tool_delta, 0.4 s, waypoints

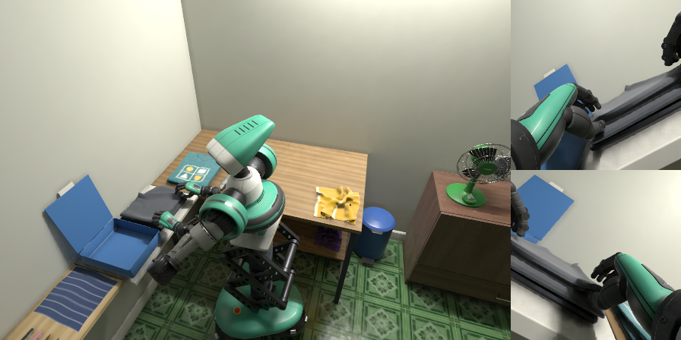R -477 1176 1296, -83 56 9, -55 -83 12, 26, tips 15 27 124, 21 68 126, 4 68 125, -13 67 122, -28 67 110. L -540 1177 1106, -70 56 43, 51 82 -24, 25, tips 15 -27 124, 22 -65 125, 4 -68 125, -13 -67 121, -28 -67 110. Base. Camera 1238, -2 61 79, 100 3 0

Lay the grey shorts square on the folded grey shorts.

R500501499500500500502t500499500i500501499m500501500r500502500l501504499 L500498499500500500504t500502501i499497500m500499500r500497500l501497499 B500500500
